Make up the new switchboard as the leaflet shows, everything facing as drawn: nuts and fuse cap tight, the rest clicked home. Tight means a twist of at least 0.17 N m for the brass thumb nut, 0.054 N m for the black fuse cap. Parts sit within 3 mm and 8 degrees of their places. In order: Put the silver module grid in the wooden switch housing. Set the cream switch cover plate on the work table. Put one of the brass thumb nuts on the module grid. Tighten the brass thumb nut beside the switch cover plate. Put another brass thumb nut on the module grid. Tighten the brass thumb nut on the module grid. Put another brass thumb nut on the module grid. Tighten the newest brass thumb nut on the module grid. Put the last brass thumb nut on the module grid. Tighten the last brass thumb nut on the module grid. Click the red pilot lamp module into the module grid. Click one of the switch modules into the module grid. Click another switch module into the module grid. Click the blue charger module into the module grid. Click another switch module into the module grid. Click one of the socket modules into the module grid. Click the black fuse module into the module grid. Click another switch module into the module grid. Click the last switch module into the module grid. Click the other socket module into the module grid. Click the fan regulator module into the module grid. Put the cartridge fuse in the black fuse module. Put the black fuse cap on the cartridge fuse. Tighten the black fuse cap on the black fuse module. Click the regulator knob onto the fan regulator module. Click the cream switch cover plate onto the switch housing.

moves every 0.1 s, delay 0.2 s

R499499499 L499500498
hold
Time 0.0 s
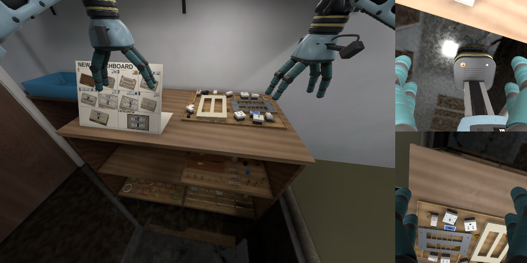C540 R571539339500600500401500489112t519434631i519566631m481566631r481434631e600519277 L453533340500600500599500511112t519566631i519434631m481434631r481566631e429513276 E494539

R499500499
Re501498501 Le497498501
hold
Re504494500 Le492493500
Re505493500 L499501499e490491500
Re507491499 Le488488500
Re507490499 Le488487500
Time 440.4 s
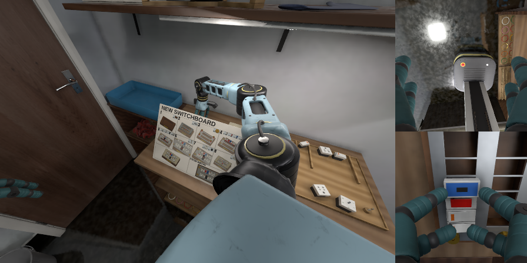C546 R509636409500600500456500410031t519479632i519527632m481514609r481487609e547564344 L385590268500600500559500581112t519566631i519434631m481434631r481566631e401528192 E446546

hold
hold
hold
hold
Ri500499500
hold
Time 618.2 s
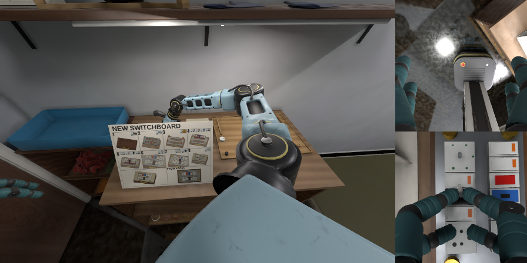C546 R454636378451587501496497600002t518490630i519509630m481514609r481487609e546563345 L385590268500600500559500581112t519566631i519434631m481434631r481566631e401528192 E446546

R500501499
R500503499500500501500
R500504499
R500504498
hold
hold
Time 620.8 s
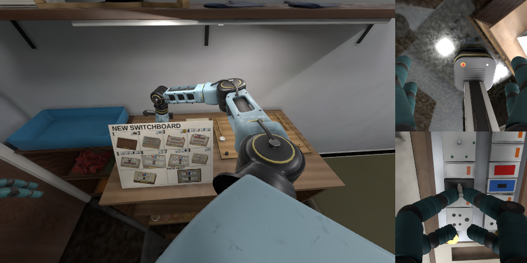C546 R454632378489599504494495600002t518490629i519509630m481514609r481487609e530560346 L385590268500600500559500581112t519566631i519434631m481434631r481566631e401528192 E446546

hold
hold
hold
R501505499501500500500
R501509498502500499500
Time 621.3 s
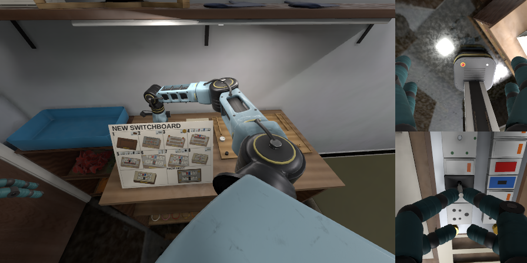C546 R454631378498600504493495600002t518490629i519509630m481514609r481487609e525559346 L386590268500600500559500581112t519566631i519434631m481434631r481566631e401528192 E446546

R501510498
hold
hold
hold
R501499499
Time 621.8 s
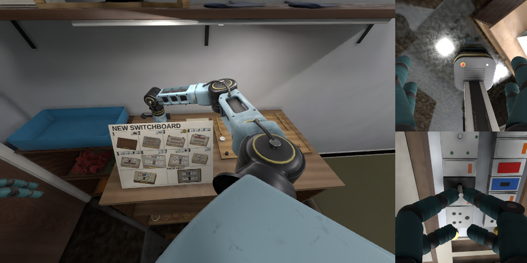C546 R455634378499600506493494600002t518490629i519509630m481514609r481487609e524560346 L386590268500600500559500581112t519566631i519434631m481434631r481566631e401528192 E446546

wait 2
R500501499500501501500
R500502499
R501504499
R501504499
R501503499501500500500
hold
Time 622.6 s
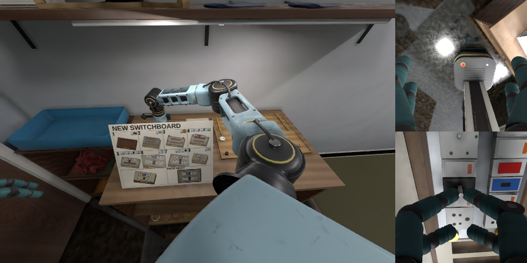C546 R454635378498600506494494600002t518490629i519509630m481514609r481487609e524561346 L386590268500600500559500581112t519566631i519434631m481434631r481566631e401528192 E446546

hold
hold
R500502499
R500505499
R500508499
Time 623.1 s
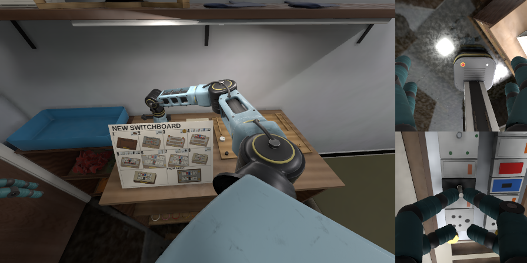C546 R455636378499600507494493600002t518490629i519509630m481514609r481487609e524561346 L386590268500600500559500581112t519566631i519434631m481434631r481566631e401528192 E446546

R501509499
R501507498
hold
hold
hold
